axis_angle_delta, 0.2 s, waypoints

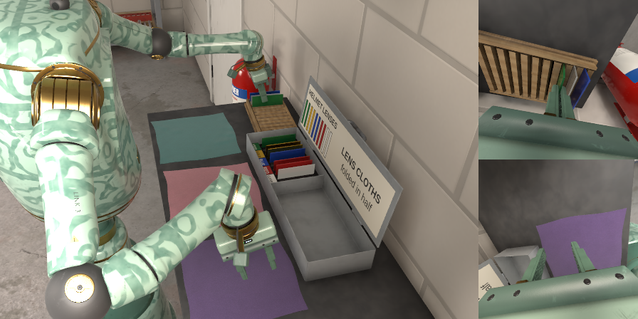R 352 -381 123, 26 -1 -97, -97 1 -26, 50. L 589 389 62, 26 -3 -97, 6 100 -1, 2. Base. Camera 160 -998 861, 19 78 -59, 97 -24 0

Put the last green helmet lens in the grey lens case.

right position: 0.0 0.0 0.0
left position: -0.1 0.0 2.3; rotation: 0.49 -0.87 0.09 0.5; gripper: 0.4
base: 0.0 0.0 0.0
